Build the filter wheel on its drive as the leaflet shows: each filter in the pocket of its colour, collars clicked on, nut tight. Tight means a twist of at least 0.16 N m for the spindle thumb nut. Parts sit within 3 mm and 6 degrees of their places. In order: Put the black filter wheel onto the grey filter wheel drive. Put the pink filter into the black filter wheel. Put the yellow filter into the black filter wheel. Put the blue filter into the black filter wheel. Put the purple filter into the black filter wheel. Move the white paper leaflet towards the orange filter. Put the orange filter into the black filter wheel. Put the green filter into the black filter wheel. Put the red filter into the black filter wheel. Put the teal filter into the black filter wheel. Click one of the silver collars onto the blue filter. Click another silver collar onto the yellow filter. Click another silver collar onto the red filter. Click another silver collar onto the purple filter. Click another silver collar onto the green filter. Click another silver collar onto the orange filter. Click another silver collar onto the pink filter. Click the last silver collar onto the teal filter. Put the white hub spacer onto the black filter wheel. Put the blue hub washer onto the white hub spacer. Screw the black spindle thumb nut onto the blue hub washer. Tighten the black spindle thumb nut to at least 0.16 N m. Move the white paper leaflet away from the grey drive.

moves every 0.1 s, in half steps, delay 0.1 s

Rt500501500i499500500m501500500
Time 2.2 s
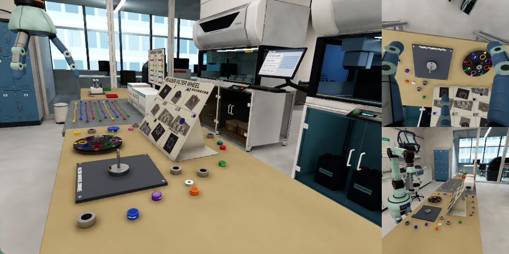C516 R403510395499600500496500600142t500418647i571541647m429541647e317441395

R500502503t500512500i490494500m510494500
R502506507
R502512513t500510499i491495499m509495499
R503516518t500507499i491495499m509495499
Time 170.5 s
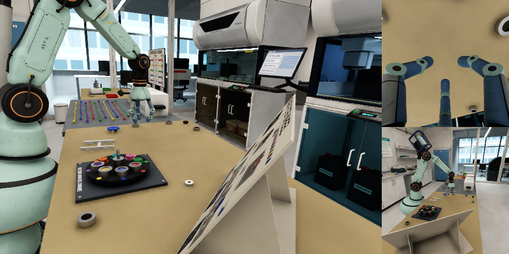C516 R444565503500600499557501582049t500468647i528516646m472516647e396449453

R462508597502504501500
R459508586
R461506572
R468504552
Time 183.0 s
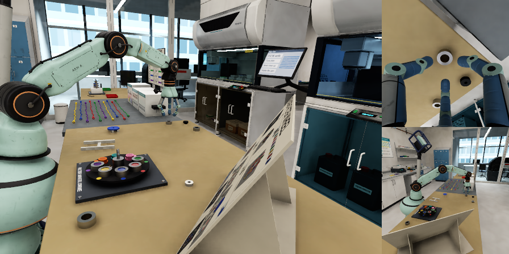C516 R474569552500600500584500554049t500467646i528516647m472516646e420486487

R497546500
R497540500
R500526500
R500514500
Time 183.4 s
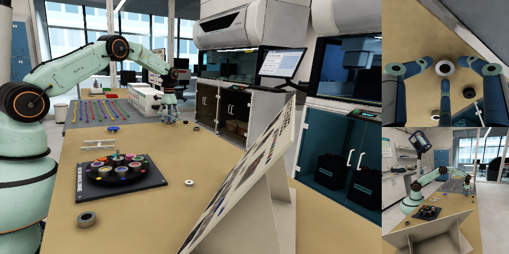C516 R473578552500600500584500554049t500467646i528516647m472516646e421488488

hold
R500500500
Rt500504500i495497500m504498500
hold
Rt500504500i495497499m504498500
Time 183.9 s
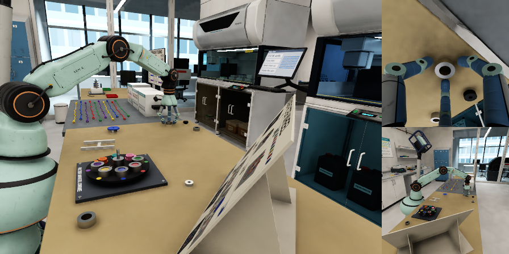C516 R473579552500600500584500554047t500468646i527516647m473516646e421489489

Rt500504500i495497499m504498500
Rt500504500i495498500m504498500
Rt500504500i496498500m504498500
Rt500504500i496498500m504498500
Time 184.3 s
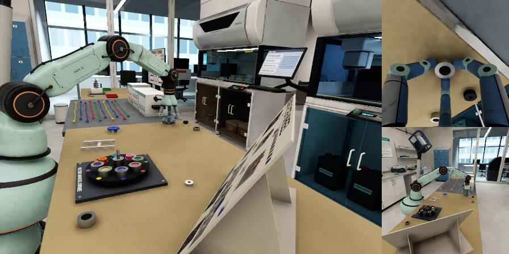C516 R473579552500600500584500554035t500474646i521512646m478513646e421489489

Rt500505498i493496497m507496497
Rt500517492i479487487m521487488
Rt500527485i467481475m533481476
R500498500t500529483i465480472m535479473
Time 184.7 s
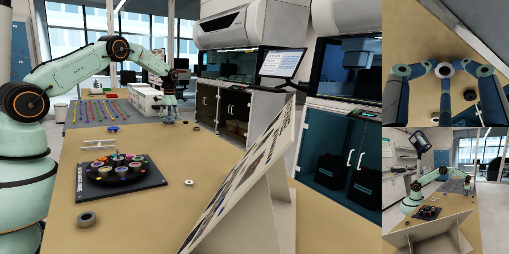C516 R473579552500600500584500554030t500476646i518511646m480512646e421489489

R500484497i466481474
R498468487
R490464460
R483468432500502500500
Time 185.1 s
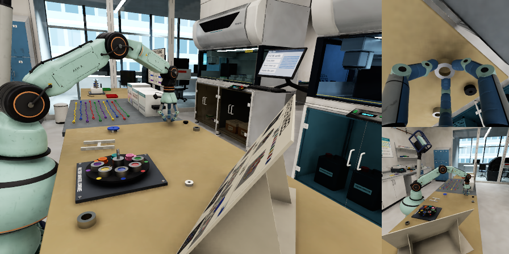C516 R473575550500600500584500554028t500477645i518510645m481512645e420486487

R477476411500504500500
R474484400499504502500
R472490396499506502500
R475492395499506502500
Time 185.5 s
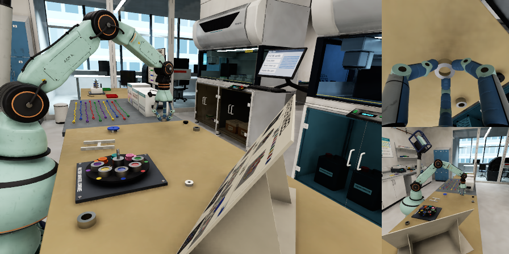C516 R467570530500600500586499552028t500477645i518510645m481512645e415470475

R475492395499506502500
R475492395499508502500
R475492395499508502500
R473492394499508502500
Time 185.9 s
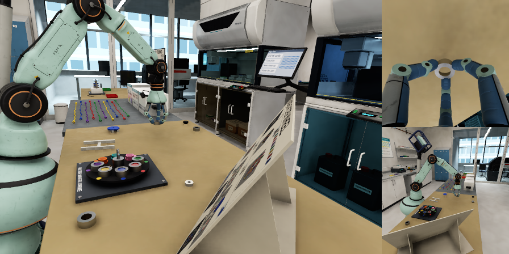C516 R462569507500600501588499547028t500478645i518510645m481512645e408457461

R473492394497506500500
R474492397497506500500
R475492395497508500500
R475492395499508502500i466481475m534477473
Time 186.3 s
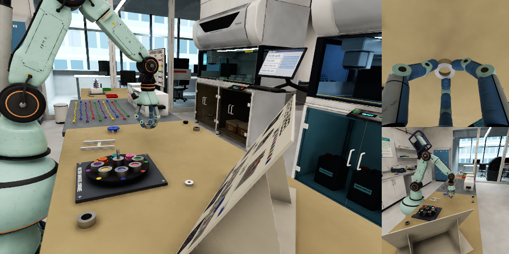C516 R455567484500600501591499542028t500478645i518510645m481512645e400449449

R475492395499506502500
R475492395497506500500
R475492395497508500500
R475492395497508500500
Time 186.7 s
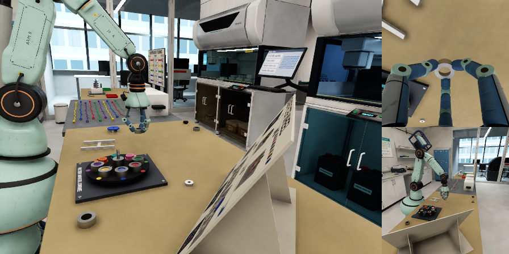C516 R449565461500600501593499537028t500477645i518511645m480512645e390444440

R475492395497506500500
R476492394497506500500
R476492394497508500500
R478492395497508500500
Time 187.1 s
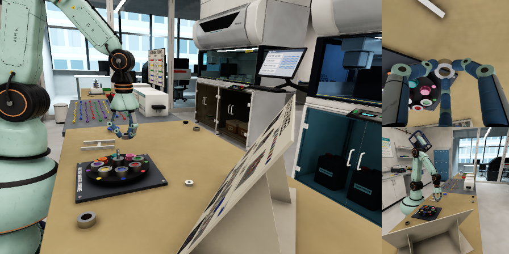C516 R443564438501600501595499532028t500477645i517511645m480512645e380442436

R476492394497506500500
R475494395497504503500
R478502404
R483514419497502500500
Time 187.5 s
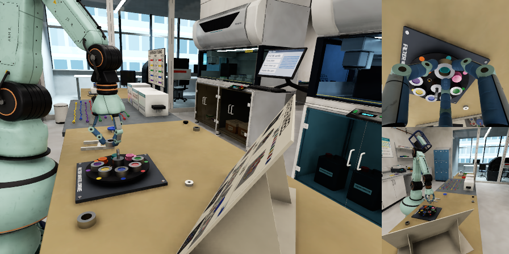C516 R437562415500600502596499528028t500477645i517511645m480512645e376441436

R489524445
R496526475
R499518492
hold
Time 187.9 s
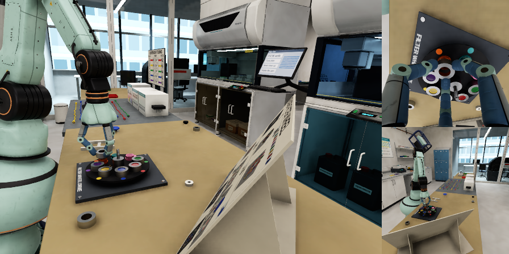C516 R435567406500600501596499527028t500477645i517511645m480512645e381442435

R501500498497500500500
hold
hold
R500510500
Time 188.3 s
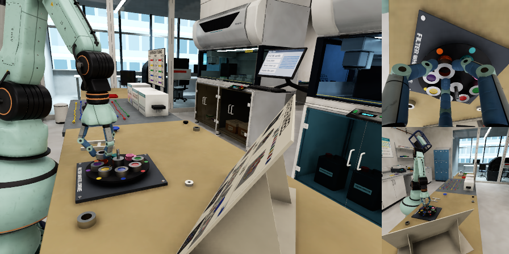C516 R435567405500600500596500527028t500477645i517511645m480512645e382442435

R502518501
R502520501
R500516500
R500516500
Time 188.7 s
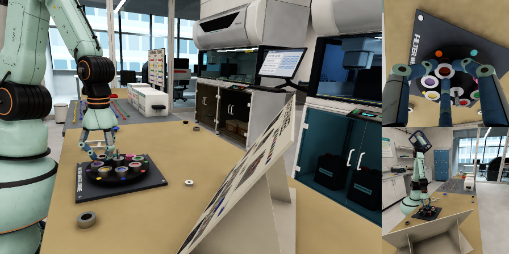C516 R435571405500600500596500528028t500477645i517511645m480512645e385442434

R500518500
R500520500i467482476
R500524500
Ri466480474m534480474
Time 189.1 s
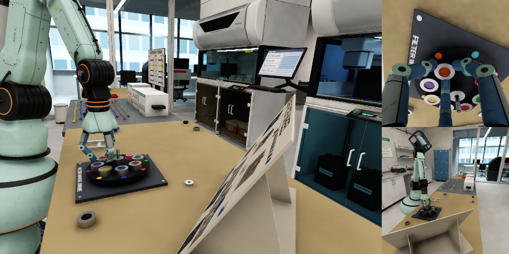C516 R435573405501600499596500527028t500477645i518510645m481511644e387443433

R500520500
hold
Ri466481475m533480476
R500518500
R500506500
R500494500t500522489i473485483m527484484
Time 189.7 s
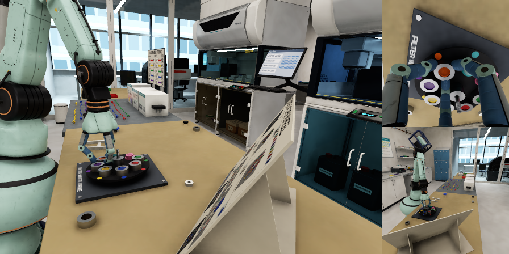C516 R435573405501600499596499527028t500477645i518510644m481511644e387443433

R500494500t500508497i490494496m510494496
Rt500499500i501500500m500500499
Rt500497500i502501500m498500499
Rm499500499
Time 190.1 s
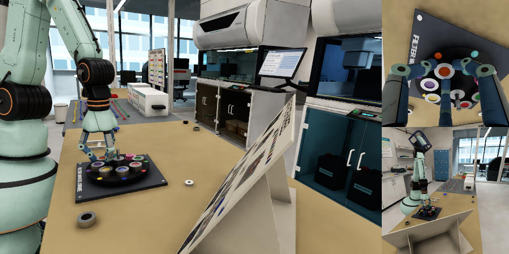C516 R435572405500600500596500527031t500476645i519510645m480513645e386443433

hold
R500496500
R500484500t500501500
R500470497t500497500i505503500m498501500
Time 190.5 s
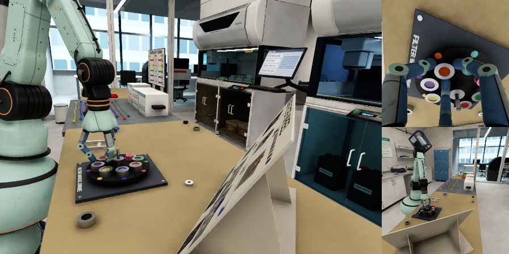C516 R435572405500600500596500528035t500474645i520511645m478513645e386443433

R503464484t500496501i506504501m496502501
R506466466502502501500t500495501i506504501m495503502
R514478438502510501500i504503501m496502502
R519490415500516500500t500498501m497501501
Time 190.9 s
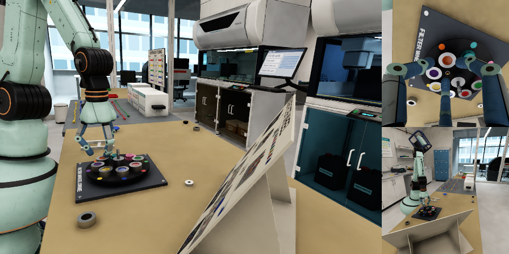C516 R436564402500600500596500527043t500470646i525514646m475515646e382442435

R521500404499518502500
R519506402499520502500t500499500
R521510401497522500500i501500500
R519510402497522500500
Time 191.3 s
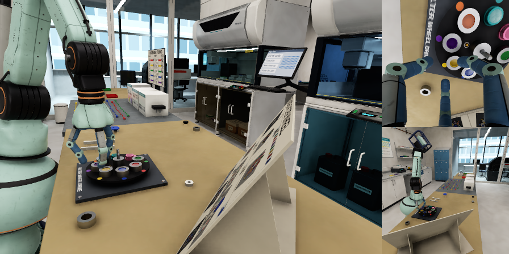C516 R440564382499600501599500514048t500468647i527516646m472516647e393444427

R519510402498522499500
R521510404498520499500
R518508412497518500500
R517506427497514500500
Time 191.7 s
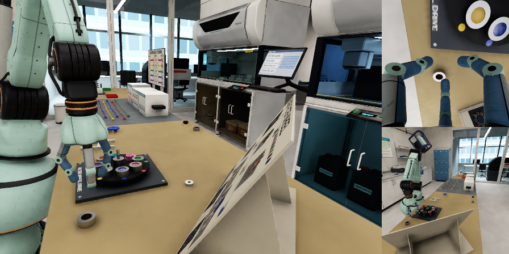C516 R444566361500600501600500498049t500468646i528516646m472516647e402448413

R512506447
R506504463
R503502481498502499500
hold
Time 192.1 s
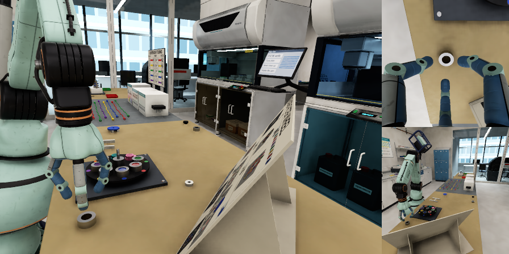C516 R447567348500600501600500491049t500468646i528516646m472516647e407452404

hold
hold
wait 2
R499500502
hold
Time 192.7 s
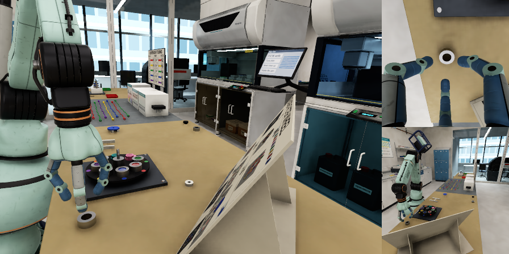C516 R447567347500600500600500491049t500468646i528516646m472516647e407452404

hold
hold
R502516501
R503534503
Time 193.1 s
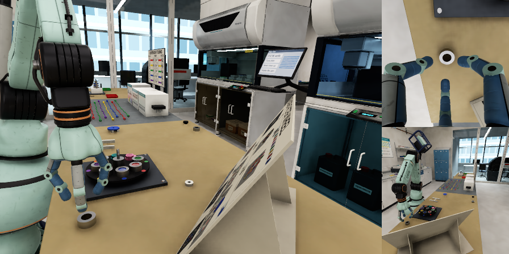C516 R447567347500600500600500491049t500468646i528516646m472516647e407452404

R505544504
R503546503
R502538501
R500526500
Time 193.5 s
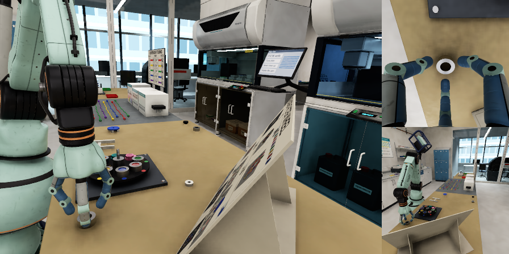C516 R447577348500600500600500491049t500468646i528516646m472516647e411454401

R500514500
hold
R500500500
Rt500504500i496498500m504498500
hold
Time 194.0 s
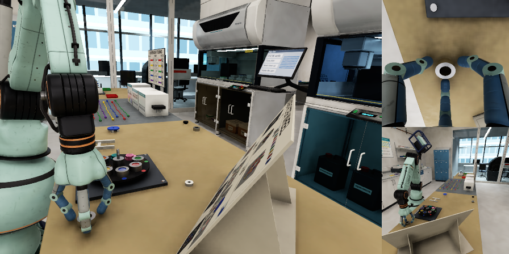C516 R447579348500600500600500491049t500468646i528516646m472516647e412456400

Rt500504500i496498500m504498500
Rt500504500i496498500m504498500
Rt500504500i496498500m504498500
Rt500504500i496498500m504497500
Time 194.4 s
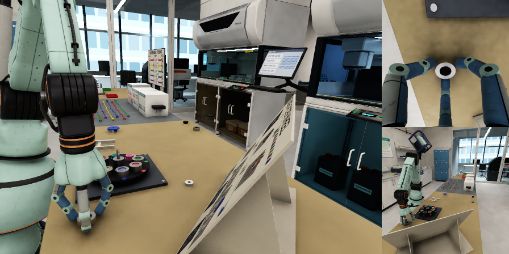C516 R447579348500600500600500491037t500473646i523513646m477513647e412456400

Rt500504500i496498500m504497500
Rt500499500i499500500m501500500
Rt500511496i485492493m515492493
Rt500523488i472484482m528484481
R500498500t500530482i464479472m536479471
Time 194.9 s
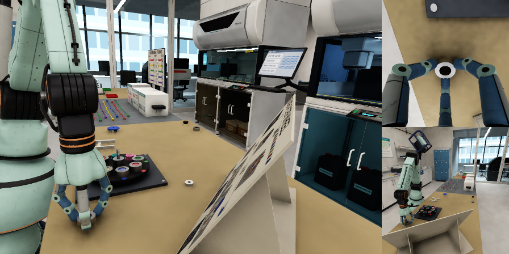C516 R447579348500600500600500491030t500476646i520512646m480511646e412456400

R500482503t500529483m535480473
R504466511
R511454536500502500500
R518448564500506500500i466478473
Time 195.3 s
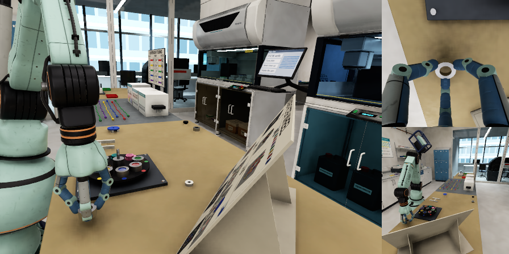C516 R448574350500600500600500490028t500478645i519512646m481511645e411454402

R524452582500512500500
R529458592502516501500
R527464596502518501500
R526464598502518501500
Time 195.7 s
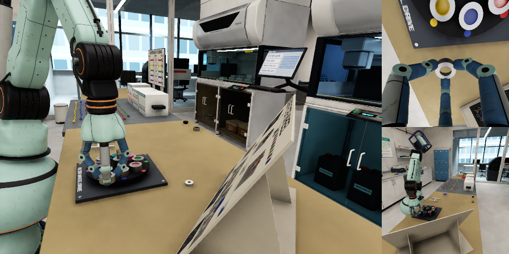C516 R453564368500600500598500481028t500478645i519512646m482511645e405449415

R525466599503516500500
R522470599501516498500
R512476601503518500500
R502482600503518500500
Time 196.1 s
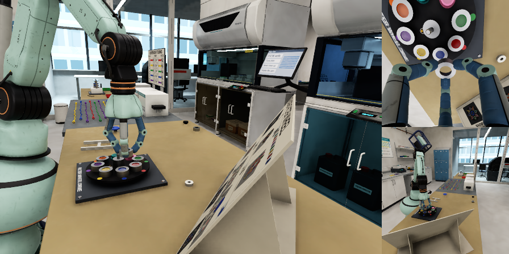C516 R458557390500600499595500468028t500478645i519512646m482511645e398445426

R490496593503516500500
R478514582503514500500
R476536564503510500500
R479550545
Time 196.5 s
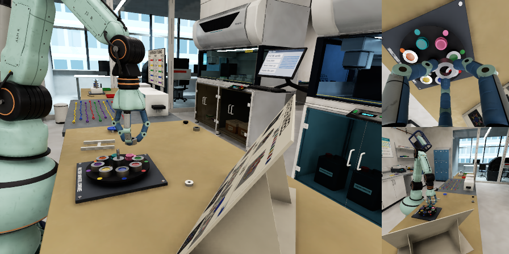C516 R455558409500600499590500457028t500478645i519512646m482511645e390443433

R487548523502502501500
R496538507
R499520502501500498500
hold
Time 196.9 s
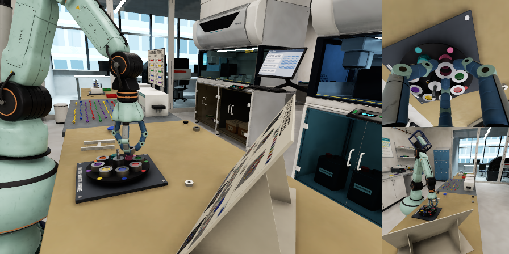C516 R453567413499600500590501456028t500478645i519512646m482511645e393444433

R500500500
hold
Ri466477473m534481475
hold
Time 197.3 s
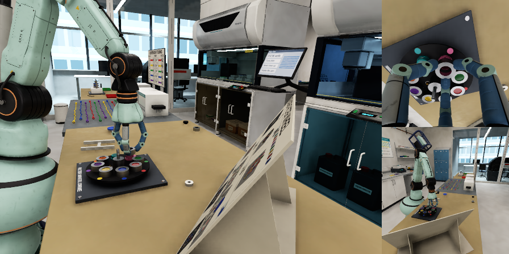C516 R453567414500600500590500456028t500478645i519512646m482511645e393444433

R500506500
R498516499
R498522499
R500520500
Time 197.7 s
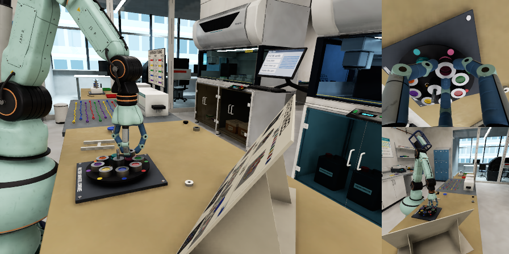C516 R453570413500600500590500456028t500478645i520511646m482511645e395445433

R502518501
R500516500
R500518500
R500526500
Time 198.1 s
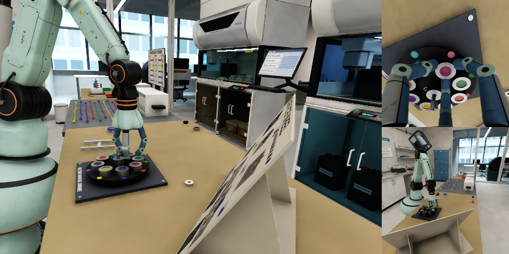C516 R453572413500600500590500456028t500478645i520511646m482511645e397445432

R500526500i465480473m534480474
hold
hold
R500508500
R500496500t500522489i472484482m526484483
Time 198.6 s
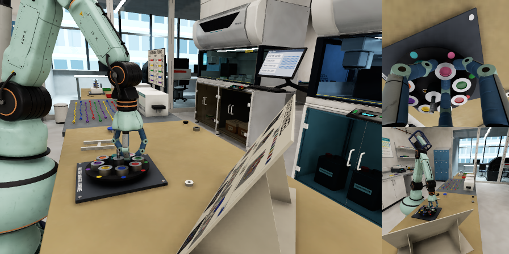C516 R453573413500600500590500456028t500478645i519511645m482511644e398446432

R499496502t500508497i489494496m510494496
Rt500499500i501500500m500501500
Rt500497500i502501500m499501499
Rm500500499
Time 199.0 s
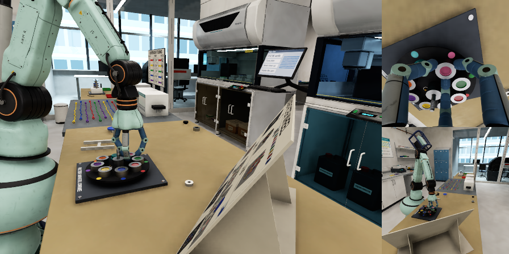C516 R453572413500600500590500456031t500477645i520513646m481512646e397445432

R502500501
R502496501t500501500i500499500
R500482500
R502466504t500497500i504502500m497502500
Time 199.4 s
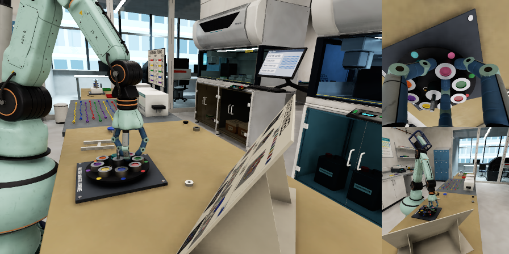C516 R453572413500600500590500456035t500475645i522513645m479513645e397445432

R510462519t500494501i505503501m494503501
R520466541500498500500t500494501i505503501
R533478566500490500500t500496501m495502501
R544488586500484500500
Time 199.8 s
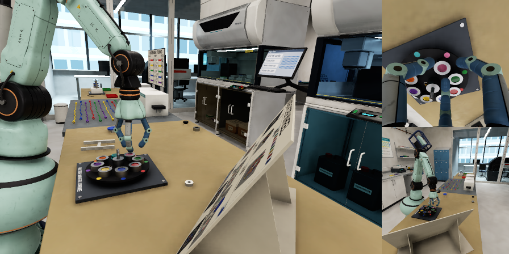C516 R455565418500600500590500457044t500470646i526515646m475515646e392444434

R547496595502478501500i501501500
R549502596502472501500t500499500
R549506596501470498500
R549506599501470498500i501500500
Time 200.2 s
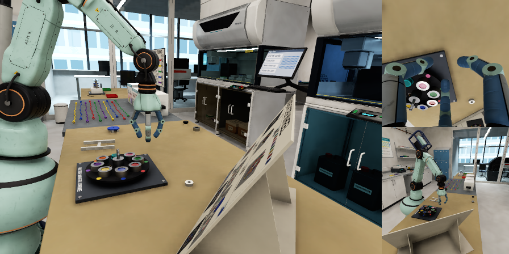C516 R466563438499600499596500472048t500468646i528516646m472516646e398446437

R547504598503468500500
R547506598503468500500
R549506596503470500500
R549504596503470500500
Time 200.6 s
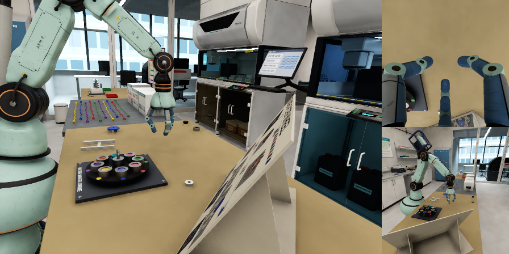C516 R476564459500600499600500495049t500468646i528516646m472516646e407451443

R549504596501470498500
R549506596501470498500
R549506596501470498500
R549506596501470498500
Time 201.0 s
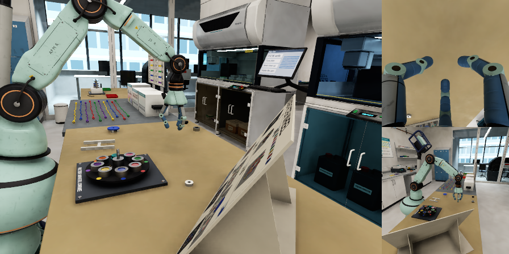C516 R487565480500600499598501518049t500468646i528516646m472516646e417459452

R549504596503470500500
R547504598503470500500
R549506596501470498500
R546506593501472498500
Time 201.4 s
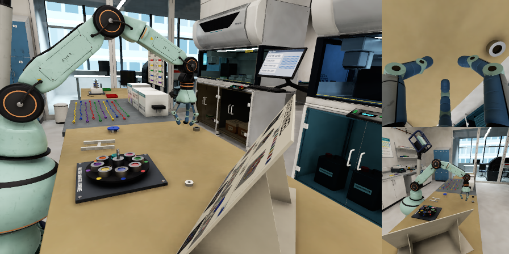C516 R498566502499600500592501540049t500468646i528516646m472516646e427472462

R544504586501480498500
R539504577501486498500
R528504556
R518502537
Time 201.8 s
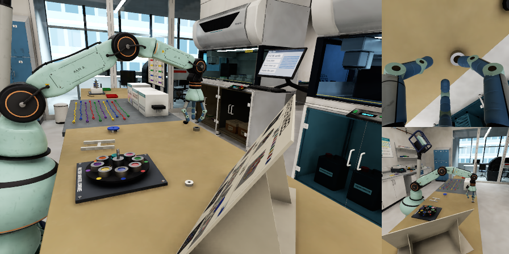C516 R508567521499600500584501555049t500468646i528516646m472516646e436491473

R511500518
hold
hold
hold
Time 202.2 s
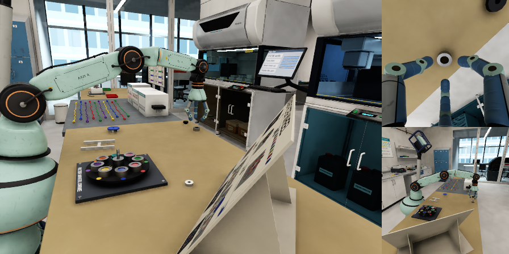C516 R510567526500600500584500555049t500468646i528516646m472516646e439499477

hold
R503516497
R504532495
R504544495
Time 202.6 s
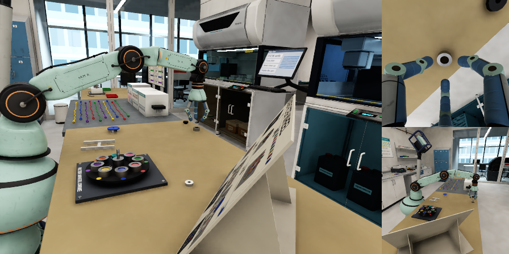C516 R510568525500600500584500555049t500468646i528516646m472516646e439499476

R504548495
R503540497
R500526500
R500514500500498500500
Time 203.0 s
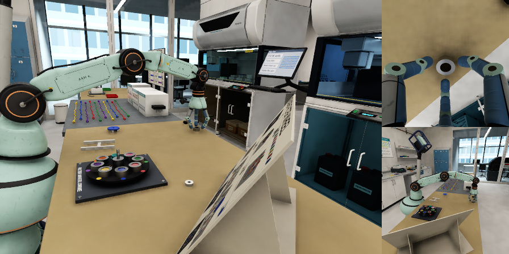C516 R511578524500600500584500555049t500468646i528516646m472516646e440502476

hold
R500500500500500500500
Rt500504500i496498500m503498500
hold
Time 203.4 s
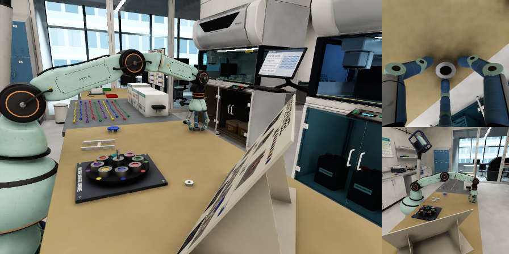C516 R511579524500600500583500555049t500468646i528516646m472516646e440502477

Rt500504500i496498500m504498500
Rt500504500i496498500m504498500
Rt500504500i496498500
Rt500504500i496498500m503498500
